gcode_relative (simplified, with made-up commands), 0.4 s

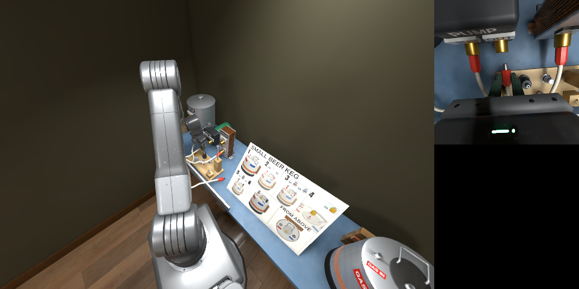R 536 -275 825, 5 -20 -98, -98 -22 0, 19. Base. Camera -97 -40 1528, 61 -34 -72, -48 -88 0

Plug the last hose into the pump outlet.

G91 G1 X6.1 Y-15.3 Z-2.0 A-0.6 B-0.2 C-0.1 S0.3
